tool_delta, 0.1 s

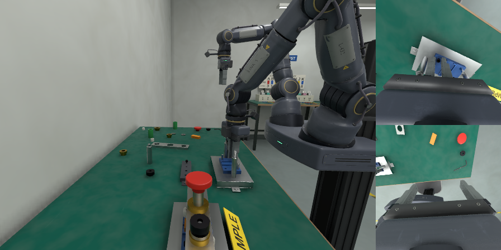R 187 0 994, 0 100 0, 4 0 100, 110. L 168 262 613, 0 100 0, 32 0 -95, 14. Base. Camera 314, 0 23 97, 100 -1 0

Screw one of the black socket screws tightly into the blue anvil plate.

R500500500500500500500 L500500500500500446500
